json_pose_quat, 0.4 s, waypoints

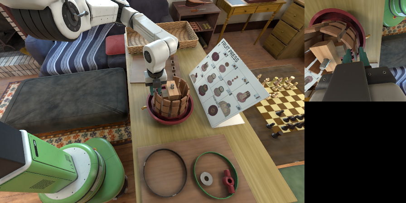R 582 -98 172, 1 0 -100, -90 43 0, 26. Base. Camera 330 -452 705, 32 48 -82, 82 -57 -1
{"arm": {"position": [0.582, -0.098, 0.172], "rotation": [0.003, -0.533, 0.846, -0.001], "gripper": 0.026}, "base": [0.000, 0.000, 0.000]}

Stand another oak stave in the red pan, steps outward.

{"arm": {"position": [0.586, -0.094, 0.215]}}
